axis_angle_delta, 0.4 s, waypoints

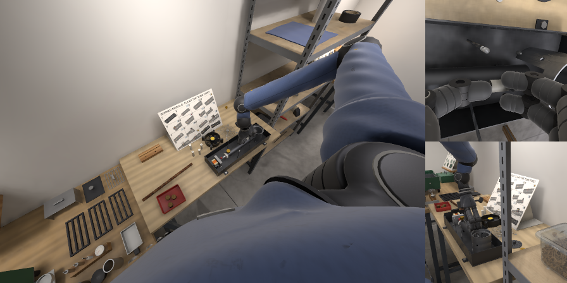R 566 -500 910, 9 -35 -93, 22 -91 36, 10, tips 0 -17 159, 15 15 160, -15 16 160. Base. Head -24 55. Camera 123 -38 1727, 52 -23 -82, -41 -91 0

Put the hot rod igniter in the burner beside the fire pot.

position: 0.2 -0.8 0.0; thumb: 0.0 0.0 0.0; index: 0.0 0.0 0.0; middle: 0.0 0.0 0.0
base: 0.0 0.0 0.0
